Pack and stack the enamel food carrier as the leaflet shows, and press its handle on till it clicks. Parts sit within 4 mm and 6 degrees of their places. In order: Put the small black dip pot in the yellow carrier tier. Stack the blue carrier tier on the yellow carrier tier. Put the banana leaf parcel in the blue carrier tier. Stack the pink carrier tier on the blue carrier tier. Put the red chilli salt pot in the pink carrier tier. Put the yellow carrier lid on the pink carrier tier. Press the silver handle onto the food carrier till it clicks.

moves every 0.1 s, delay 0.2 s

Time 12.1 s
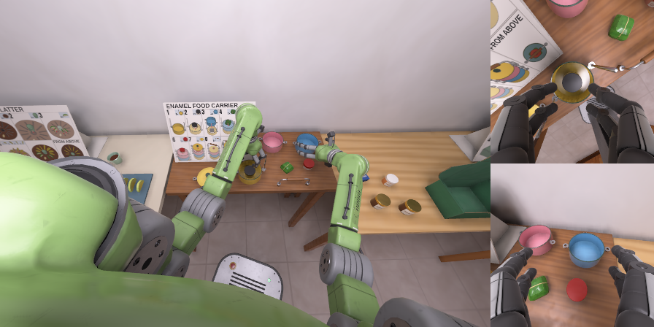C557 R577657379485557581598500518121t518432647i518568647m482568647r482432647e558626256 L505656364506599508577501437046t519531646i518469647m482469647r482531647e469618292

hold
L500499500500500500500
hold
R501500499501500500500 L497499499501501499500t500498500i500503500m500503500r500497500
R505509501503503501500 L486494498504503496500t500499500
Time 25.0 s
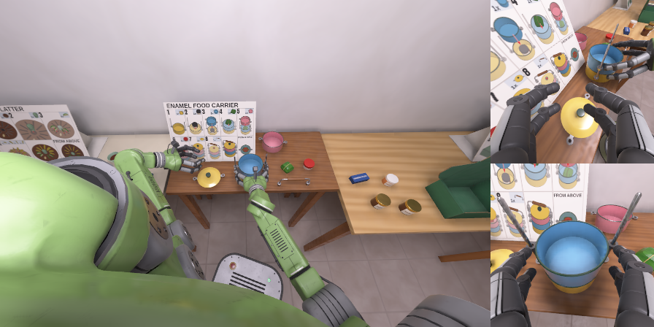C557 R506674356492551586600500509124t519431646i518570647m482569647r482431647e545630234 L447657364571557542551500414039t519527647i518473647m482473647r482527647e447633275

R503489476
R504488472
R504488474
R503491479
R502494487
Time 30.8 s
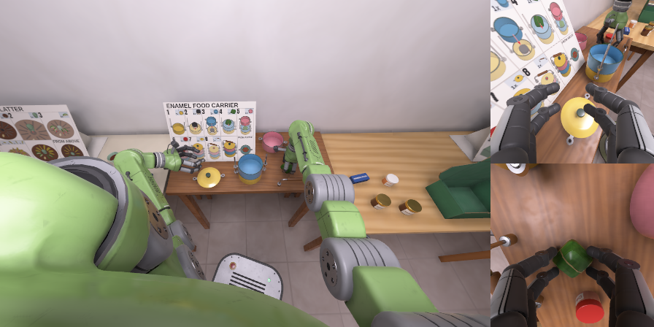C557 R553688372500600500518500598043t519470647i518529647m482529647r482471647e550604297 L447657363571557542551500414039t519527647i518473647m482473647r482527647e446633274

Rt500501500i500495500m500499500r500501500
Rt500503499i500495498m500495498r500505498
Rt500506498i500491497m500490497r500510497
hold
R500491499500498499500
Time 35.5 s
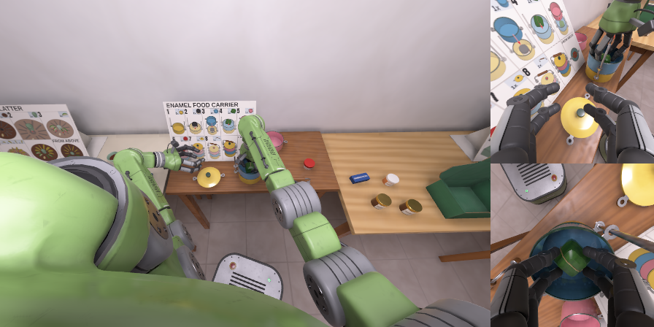C557 R506673364501600500422501563033t519475646i518524646m482524646r482476646e528604290 L448657363571557542551500414039t519527647i518473647m482473647r482527647e447633274

R501492499m500504500r500495500
R501486499i500504500r500495500
R501477499
R501465499498500502500i500501500m500500499r500499500
R501455499494500505500i500499500m500498500r500501500
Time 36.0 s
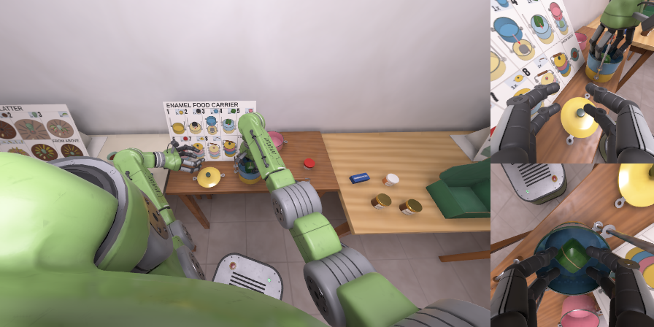C557 R505670364501600500422501563043t519471647i518530646m482531647r482470646e528603290 L448657363571557542551500414039t519527647i518473647m482473647r482527647e447633274

R501454500491500506500r500502500
R502462499492500506500e503471517
R502475499494500504500i500499500e503483512 Le499499501
hold
R501496498
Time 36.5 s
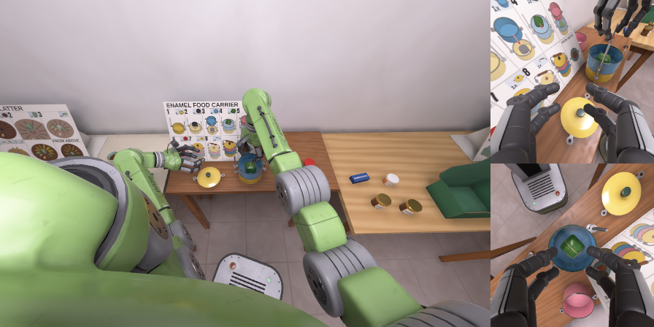C557 R505652364495600492422501563043t519471647i518530646m482530647r482470646e530590295 L448657363571557542551500414039t519527647i518473647m482473647r482527647e447633274

hold
hold
B501498504
B505492517
B510483534
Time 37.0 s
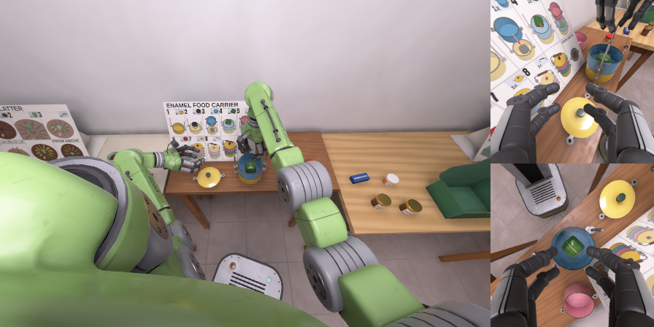C557 R505647364492599489422501563042t519471647i518529646m482529647r482471646e530589296 L448657363571557542551500414039t519527647i518473647m482473647r482527647e447632274

B515475551
B518469562
B521466569
B521466569
B519469564
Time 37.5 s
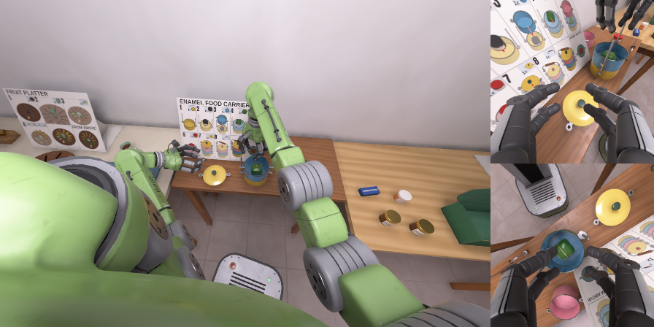C557 R507647364492599489422501563042t519471647i518529646m482529647r482471646e532589296 L449657363571557542551500414039t519527647i518473647m482473647r482527647e448633274

B515475553
B511482538
B506491520
R498499498
hold
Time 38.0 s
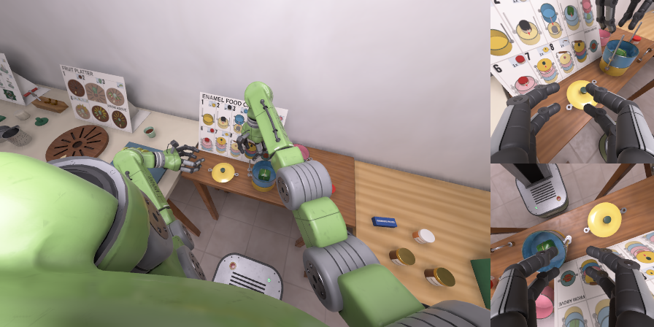C557 R505647364492599489422501563042t519471647i518529646m482529647r482471646e529589295 L447657363571557542551500414039t519527647i518473647m482473647r482527647e445632274

hold
hold
hold
R510493500498505502500t500499500i500501500m500501500r500499500
R516487502497511503500t500493500i500506500m500507500r500493500e510493505
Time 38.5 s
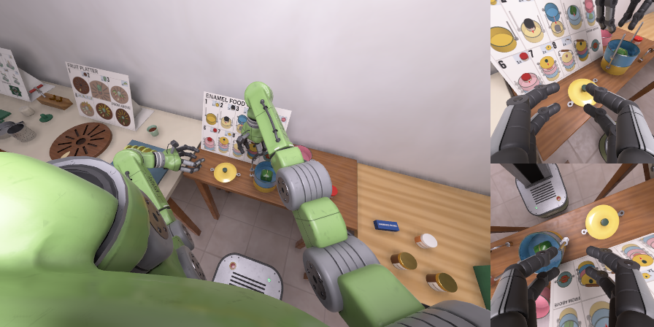C557 R506647364493599489422501563042t519471647i518529646m482529647r482471646e531589296 L448657363571557542551500414039t519527647i518473647m482473647r482527647e447632274

R522482503496515504500t500488500i500512500m500512500r500488500e516493506
R526483503495517505500t500484500i500516500m500516500r500484500e519494507
R529484503495518506500t500483500i500518500m500518500r500482500e522493507
R532488502495518507500t500483500i500518500m500518500r500482500e524496505
R533490502496518507500t500483500i500519500m500518500r500482500e525500503
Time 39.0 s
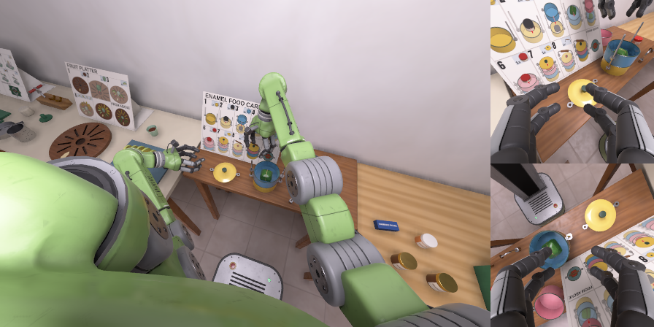C557 R513641365484598486435501576065t519459647i518540647m482540647r482460647e536586298 L448657363571557542551500414039t519527647i518473647m482473647r482527647e447632274

R534494502496518507500t500484500i500518500m500518500r500482500
R534498502497518507500t500488500i500513500m500513500r500487500
R534500501497518507500t500492499m500507499e525505496
R533504501498518508500e525512496 Le499501501
R533505502498519508500t500499500e524513495 Le500499501
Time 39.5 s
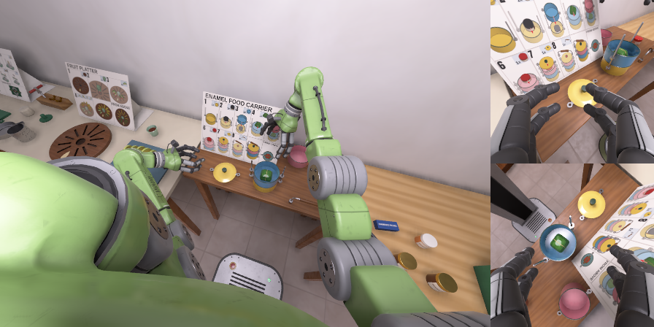C557 R529637367468594487463500593119t519433647i518568647m482568647r482432647e548585298 L447657363571557542551500414039t519527647i518473647m482473647r482527647e447632274

R533508501499519508500t500501500
R532510501499518508500
R531514502500518508500
R530515503501518507500
R529517503501518507500
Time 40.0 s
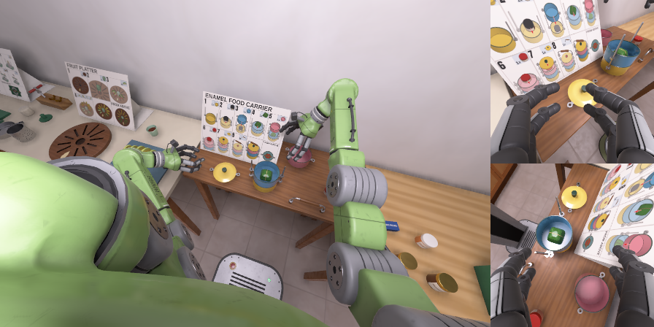C557 R545640368452588497496501600124t519430647i518570647m482570647r482430647e560591294 L447656363571557542551500414039t519527647i518473647m482473647r482527647e446632274

R527517503501518508500
R526519503502518508500
R525520504503519507500
R523522505503519507500
R522522506504518507500
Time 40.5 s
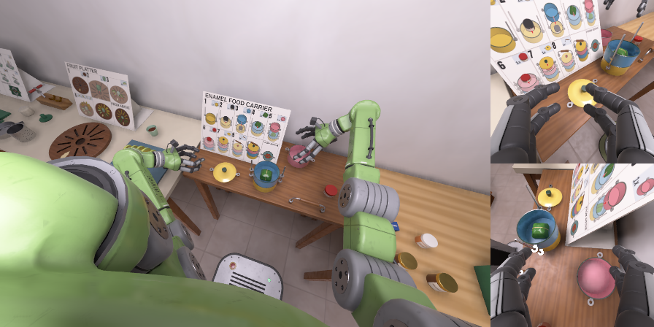C557 R558648371443581514525501597124t519430646i518570647m482570646r482430647e569599288 L447656363571557542551500414039t519527647i518473647m482473647r482527647e446632274

R521523507505518507500
R518524508505518506500
R516525508505518506500
R514523508505517505500
R510519507504514504500
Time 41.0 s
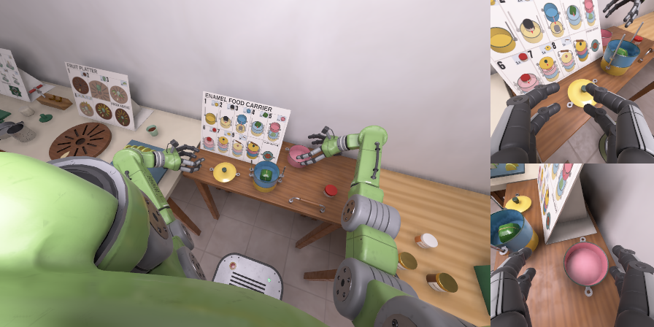C557 R571661376442571540557500582124t519430646i518570647m482570646r482430647e573609281 L447656363571557542551500414039t519527647i518473647m482473647r482527647e446632274

R506513505503511503500
R503507502502506501500
hold
hold
R500499499
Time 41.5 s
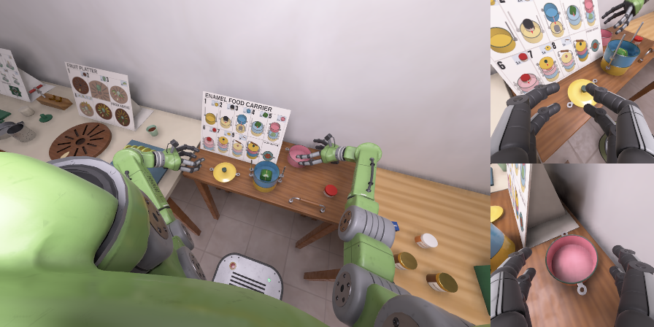C557 R576670380448564556574500568124t519430646i518570647m482570646r482430647e573616277 L447656363571557542551500414039t519527647i518473647m482473647r482527647e446632274

R499501500
R494510504
R489520507500499500500
R488526508
R490525507501499500500
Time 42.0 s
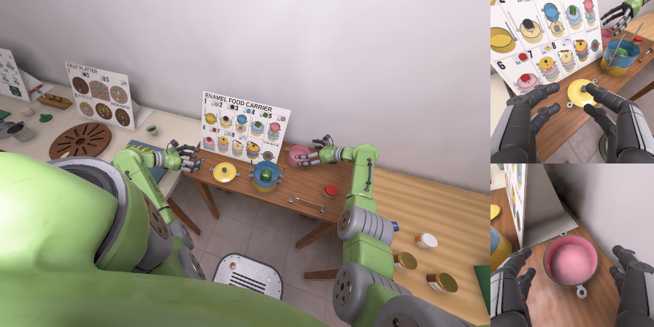C557 R574673381448564556574500568124t519430646i518570647m482570646r482430647e572616278 L447656363571557542551500414039t519527647i518473647m482473647r482527647e446632274

R493523505
R495519504
R497511502
hold
hold
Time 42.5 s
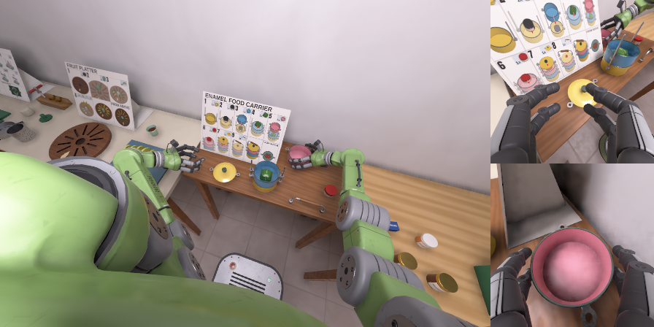C557 R570685385447564556573500569124t519430646i518570647m482570646r482430647e573616284 L447656363571557542551500414039t519527647i518473647m482473647r482527647e446632274

hold
hold
hold
R499499499
hold
R499499499
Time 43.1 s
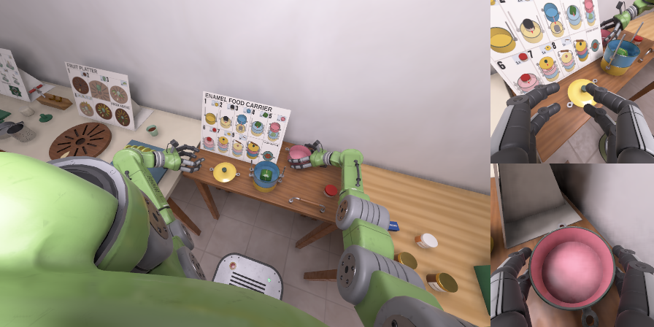C557 R570685385448564556573500569124t519430646i518570647m482570646r482430647e573615285 L447656363571557542551500414039t519527647i518473647m482473647r482527647e446632274

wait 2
Rt500505500i500496500m500495500r500504500
hold
Rt500504500i500496499m500495500r500504499
Rt500503500i500496499m500495500r500503499
Ri500496500m500495500r500504500
Rt500498500i500495500m500500501r500505500
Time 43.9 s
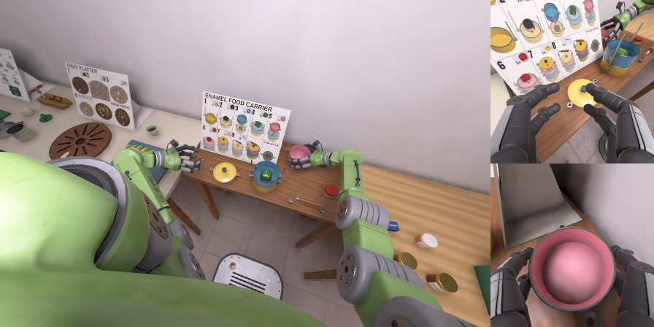C557 R570685385448564556573499569113t519436647i518565647m482564647r482435647e573615285 L447656363571557542551500414039t519527647i518473647m482473647r482527647e446632274

Rt500497500i500494500m500501500r500501500
Rt500504501i500495501m500493501r500505501
Rt500512502i500484503m500481502r500517503
Rt500520502i500473502m500471501r500529502
R498492495500499500500t500520502i500470501m500469501r500532502
R496480489500498500500i500470501
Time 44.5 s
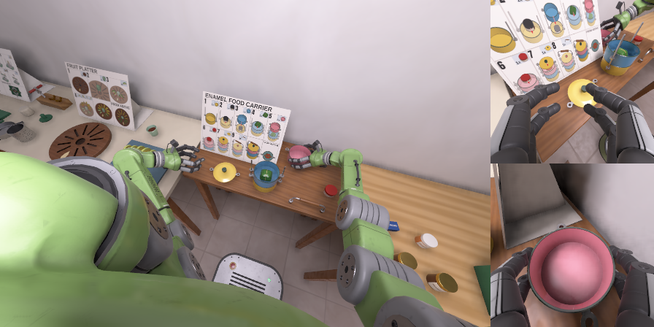C557 R570685385448564556573500569109t519436647i518561647m482562647r482437646e573615285 L447656363571557542551500414039t519527647i518473647m482473647r482527647e446632274

R493469479500496500500m500469501
R490464469500493501500
R487461463500492501500
R486459463500491500500
R486457467500491500500e492499479
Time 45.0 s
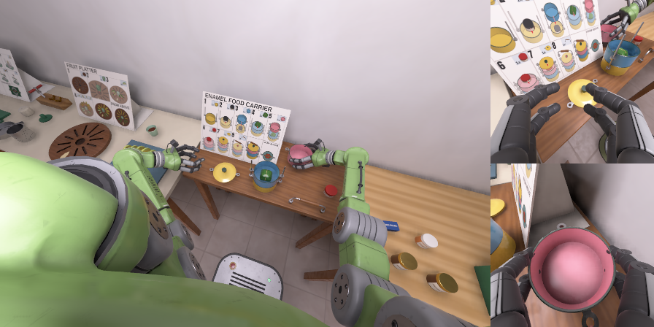C557 R567675377445564553569500572107t519437647i518561647m482561647r482438647e569618275 L447656363571557542551500414039t519527647i518473647m482473647r482527647e446632274

R486455471500491501500e495497485
R487453479500491501500
R487452488500491501500
R486459495500492501500
R485472496500493501500
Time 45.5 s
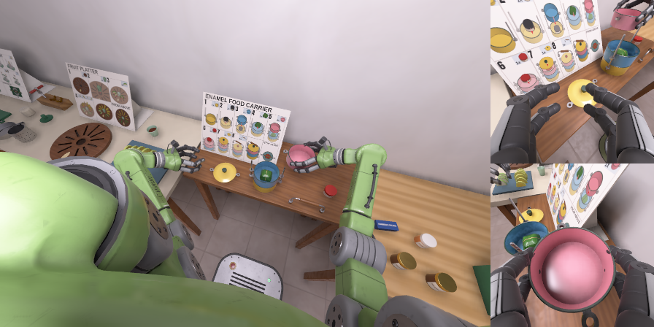C557 R560654362438564545558499581107t519437647i518561647m482561647r482438647e565619265 L447657363571557542551500414039t519527647i518473647m482473647r482527647e446632274

R488485496
R494493497
R499497498500499500500
hold
hold
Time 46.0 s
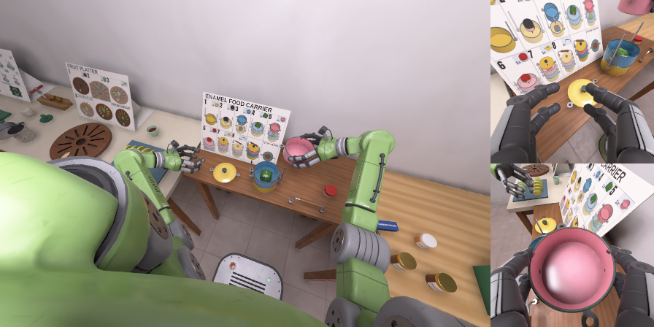C557 R554641360434564539551500586107t519437647i518561647m482561647r482438647e564614266 L447657363571557542551500414039t519527647i518473647m482473647r482527647e446632274

R486499494
R471499490
R460500487
R458499486
R457499486501500500500
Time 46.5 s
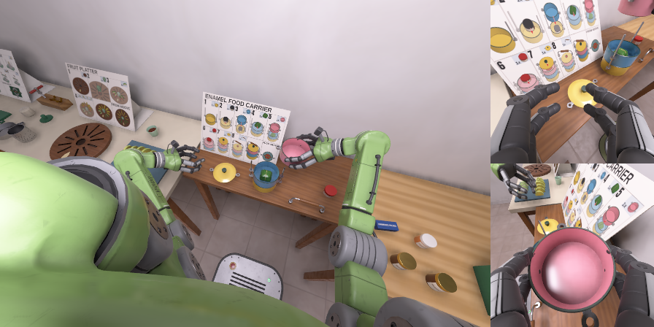C557 R548641358434564539550500587107t519437647i518561647m482561647r482438647e561615263 L447657363571557542551500414039t519527647i518473647m482473647r482527647e446632274

R459500487
R467505489
R475511491
R486517494
R495520497
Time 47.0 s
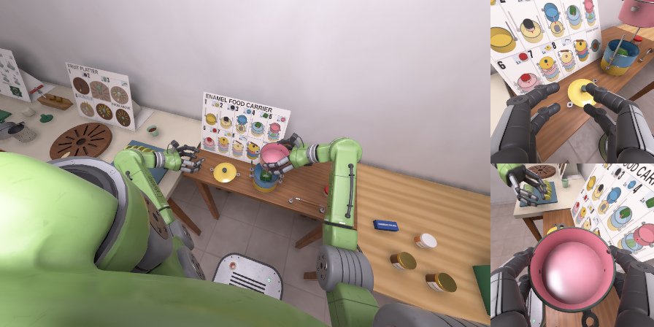C557 R529642354434564539550499586107t519437647i518561647m482561647r482438647e553619255 L447657363571557542551500414039t519527647i518473647m482473647r482527647e447632274

R500520498
R501516498
R501513499
R501511499
R501506499
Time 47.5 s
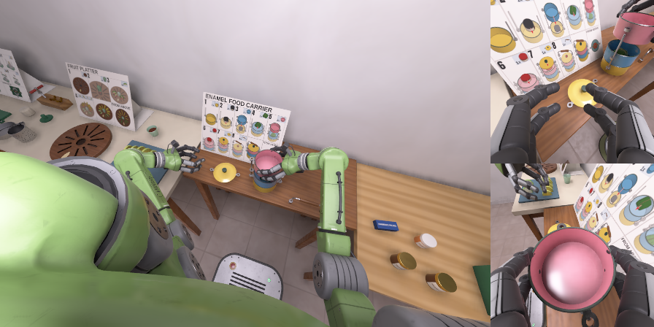C557 R523652352434564539550499587107t519437647i518561647m482561647r482438647e551623252 L447657363571557542551500414039t519527647i518473647m482473647r482527647e446632274

hold
hold
R500508498
R500516498499500500500
R500518498
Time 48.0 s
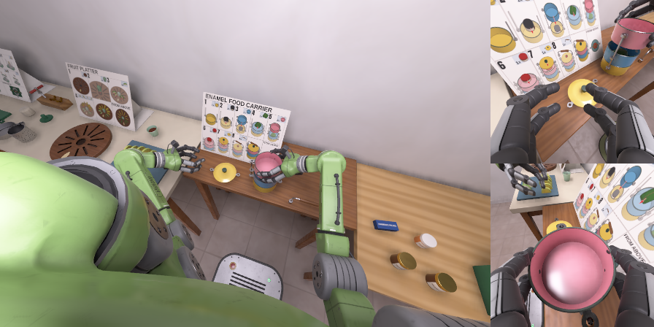C557 R523655352434564539550499586107t519437647i518561647m482561647r482438647e551624252 L447657363571557542551500414039t519527647i518473647m482473647r482527647e446632274

R501512499
R501507498m500468501r500529502
hold
hold
hold
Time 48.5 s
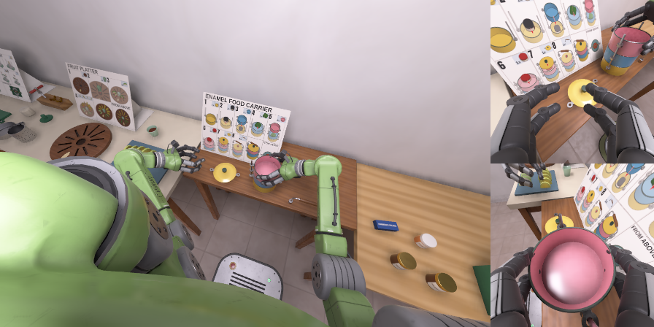C557 R523662352434564539550500587107t519437647i518561647m482561647r482438647e551625252 L447657363571557542551500414039t519527647i518473647m482473647r482527647e446632274

Rt500514502i500478502m500476502r500522502
Rt500505501i500492501m500492501r500507501
Rt500499500i500501500m500501500r500499500
Rt500499500i500501500m500501500r500499500
Rt500498500i500501500m500501500r500498500
Rt500498500i500502500m500502500r500498500
Rt500498500r500498500
hold
Ri500501500
Ri500501500m500501500
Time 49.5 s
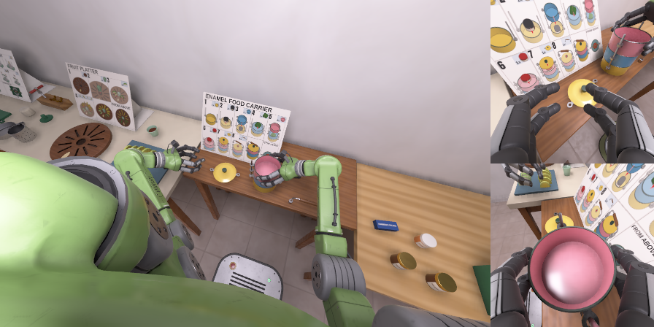C557 R523662352434564539550500587116t519433647i518565647m482566646r482434646e551625252 L447657363571557542551500414039t519527647i518473647m482473647r482527647e446632274

R500497499i500501500
R500488499i500501500
R500476499
R501468499
R501466499
R500470499
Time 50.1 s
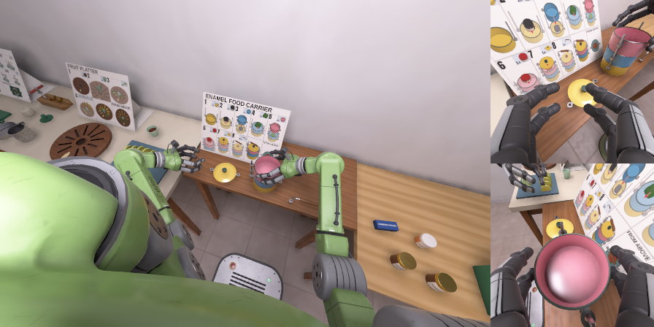C557 R523656352434564539550500586118t519433647i518566646m482567646r482434646e551624252 L447657363571557542551500414039t519527647i518473647m482473647r482527647e446632274

R500478499
R500488499
Rt499501500
hold
hold
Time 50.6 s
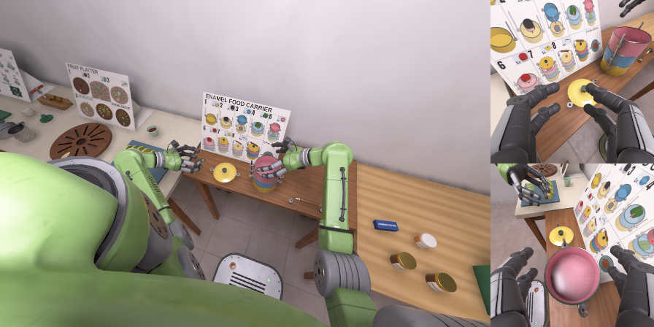C557 R523645352434565539550500586118t519433647i518566646m482567646r482434646e552620253 L447657364571557542551500414039t519527647i518473647m482473647r482527647e447632274

hold
hold
R501500498
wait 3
R513492495498504497500t500505500i500494500m500493500r500506500
R527485491496509494500t500511500i500488500m500488500r500512500
R538481487494513491500t500511500i500488500m500487500r500513500
R544484485493514490500t500508500i500488500m500487500r500513500
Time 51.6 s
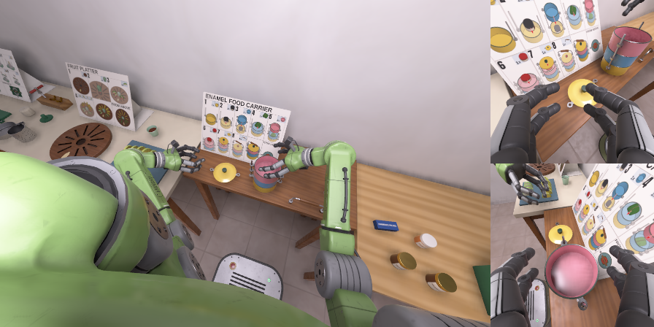C557 R527643351437567540553500585110t518437647i518563647m482563646r482437646e552620252 L447657363571557542551500414039t519527647i518473647m482473647r482527647e446632274

R549491486492515490500t500505500i500488500m500487500r500513500
R551499487491515490500t500504500i500488500m500487500r500513500e505495499
R550508488490515490500t500506500i500488500m500488500r500512500
R549514490489515490500t500508500i500495500m500495500r500505500
R547521490489515491500t500509500i500495500m500495500r500505500 L500499499
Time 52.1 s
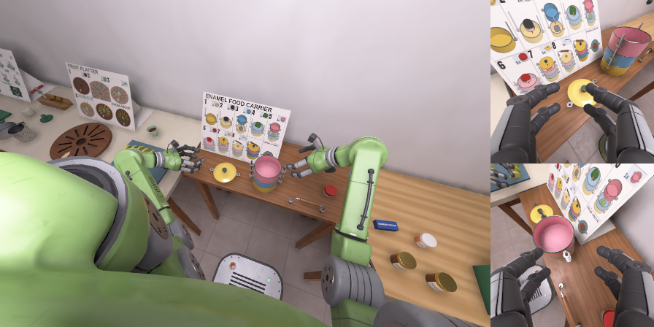C557 R551639344460581543573500568079t518449647i518544646m482543646r482458646e553615249 L447657364571557542551500414039t519527647i518473647m482473647r482527647e446632275

R545525491489515492500t500509500i500496500
R543529491488515492500t501500500i500498500m500498500r500502500
R541530492488515493500t500504499i500490499m500491499r500509499
R540533493488516493500t500502500i500499500m500499500r500501500
R539534493488515494500t500505500
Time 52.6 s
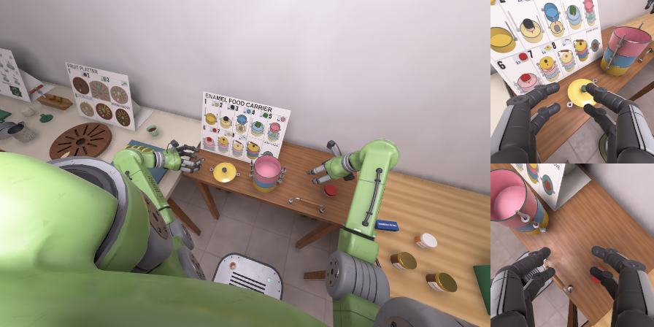C557 R575651339482593532588501547063t519459647i518537647m482536646r482464646e556614250 L447657364571557542551500414039t519527647i518473647m482473647r482527647e446632275

R539534493488515495500
R536531493489514495500
R530525494491511496500
R522518495493508497500r500499500
R512509497
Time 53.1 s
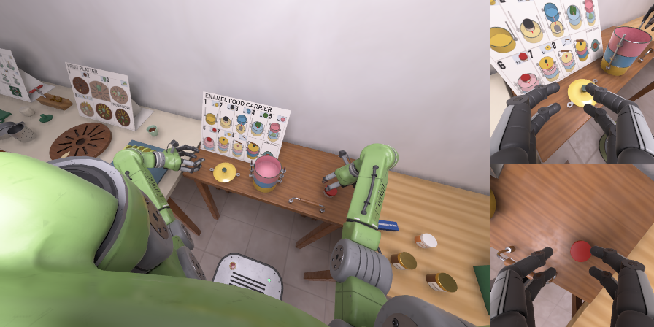C557 R594668335496599515597501523056t519464647i518536647m482535646r482465646e561615257 L447657363571557542551500414039t519527647i518473647m482473647r482527647e446632274

R504502498499502499500
hold
hold
hold
hold
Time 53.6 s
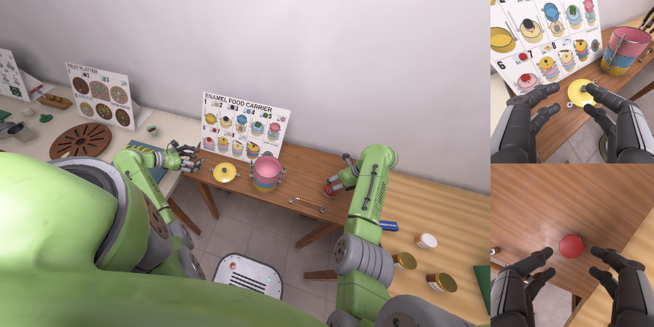C557 R599671334498599510599500517056t519464647i518536647m482535646r482464646e563615260 L447657363571557542551500414039t519527647i518473647m482473647r482527647e446632274

R500500500
hold
hold
R500500499
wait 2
R498510503497500500500
R497520506493500499500
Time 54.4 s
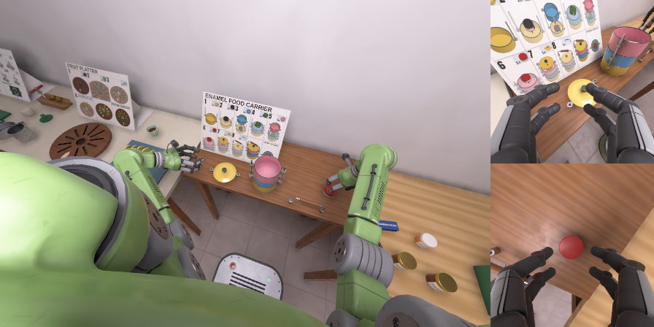C557 R599672335499599510599500517056t519464647i518536647m482535646r482464646e563615260 L447657363571557542551500414039t519527647i518473647m482473647r482527647e446632274

R497524506492500499500
R498523505495500499500e502506514 Le500499500
R499520502498500499500
R499516500
R500509498
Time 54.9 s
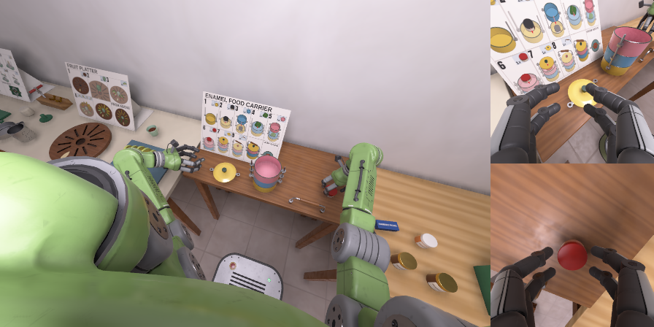C557 R598682337499600500599501517056t519464647i518536647m482535646r482464646e565616266 L447656363571557542551500414039t519527647i518473647m482473647r482527647e446631274

R500503498500500500500
hold
hold
Rt500503500i500497500m500498500r500503500
Rt500505500i500495500m500495500r500505500
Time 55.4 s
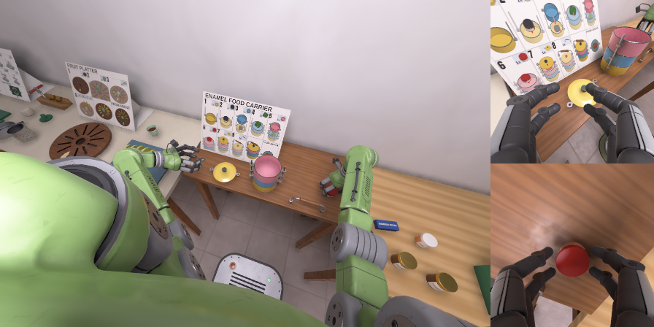C557 R597685337500600500599500517056t519464647i518536647m482535646r482464646e565617267 L447656363571557542551500414039t519527647i518473647m482473647r482527647e446631274

Rt500505500
Rt500505500i500495500m500495500r500505500
Rt500505500i500495500m500495500r500505500
Rt500505500i500495500m500495500r500505500
Rt500505500i500495500m500495500r500505500
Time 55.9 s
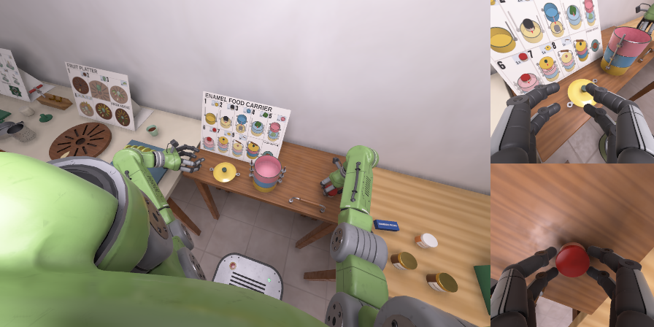C557 R597685337500600500599500517045t519470647i518531647m482530646r482470646e565617267 L447656363571557542551500414039t519527647i518473647m482473647r482527647e446631274

Rt500501500i500499500m500499500r500501500
Rt500504499i500494499m500494499r500506499
Rt500508498i500489497m500488497r500511497
R500497499t500510497i500486496m500485496r500514496
R498483499500499500500
R495466500500497500500m500487496
R486454502500496500500
R475450503500495500500
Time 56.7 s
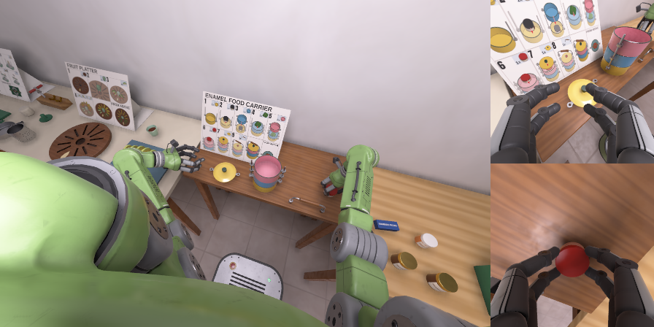C557 R597684337500600500599500517037t519474647i518527646m482527646r482473646e565617267 L447656363571557542551500414039t519527647i518473647m482473647r482527647e446631274

R466451505500494500500
R461455507500493500500
R456461508499493501500
R453464508499494501500e485482506
R451468508500494500500e484485508
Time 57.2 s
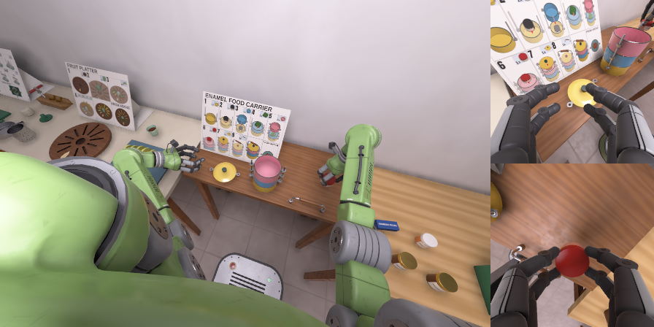C557 R584659340500600501596499527036t519474646i518527646m482527646r482473646e560607267 L447656363571557542551500414039t519527647i518473647m482473647r482527647e446631274

R449471508500494500500 Le500502501
R447475508500494501500
R445479509500494501500
R444484509500493501500
R444491509500493501500
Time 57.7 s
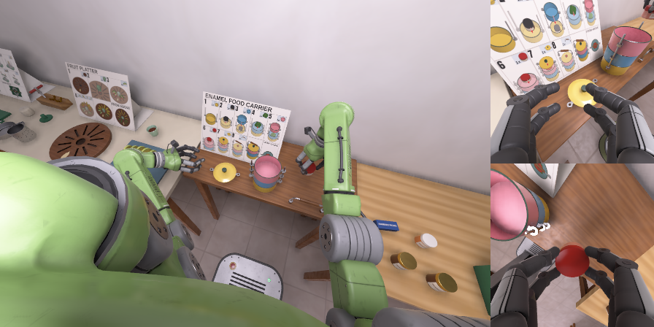C557 R561645344500600501593499536036t519474646i518527646m482527646r482473646e551600270 L447657363571557542551500414039t519527647i518473647m482473647r482527647e446632274

R446499509500494501500
R449506509500495500500
R460510506500496500500
R472511503500497501500e489508507 Le500499501
R487508501501498501500e495507503
